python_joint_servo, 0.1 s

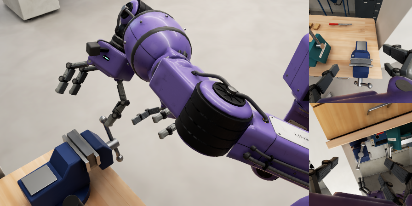R joints 40 -4 40 122 -108 83 155, 584 -153 977, 70 71 0, -61 61 50, 124. L joints 142 33 -90 73 75 -105 -55, 708 -17 1166, 49 49 -72, 82 -55 19, 128. Torso joints 395. Camera 505 522 1700, 5 -73 -68, -100 -7 0
right.servo_j([0.705, -0.071, 0.701, 2.125, -1.890, 1.441, 2.699])
right.gripper.move(0.124)
left.servo_j([2.485, 0.568, -1.579, 1.278, 1.310, -1.826, -0.967])
left.gripper.move(0.128)
torso.move(0.395)

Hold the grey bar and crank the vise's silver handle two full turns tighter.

right.servo_j([0.702, -0.065, 0.709, 2.127, -1.875, 1.447, 2.701])
right.gripper.move(0.128)
left.servo_j([2.491, 0.566, -1.579, 1.273, 1.314, -1.830, -0.970])
